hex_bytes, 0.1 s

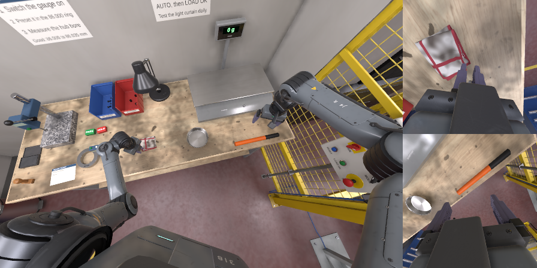R 329 635 312, 0 100 0, 96 0 -28, 94. L -403 857 222, 0 100 0, -33 0 -94, 18. Base. Camera 903, 0 93 36, 100 0 0

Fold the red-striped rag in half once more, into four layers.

8008008008008008000007F68037E780F7FC697B92800800800
